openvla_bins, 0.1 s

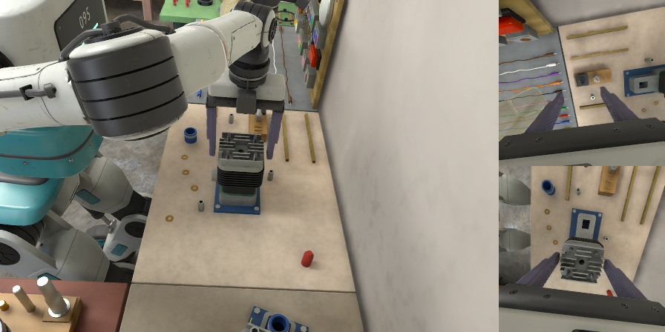R -16 -33 754, -8 71 70, 100 6 5, 104. L 19 -234 953, -8 70 71, -2 71 -71, 86. Base. Camera 644, 8 -71 -70

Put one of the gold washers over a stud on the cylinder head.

126 120 121 128 127 127 207 128 128 128 128 128 128 171 128 128 128
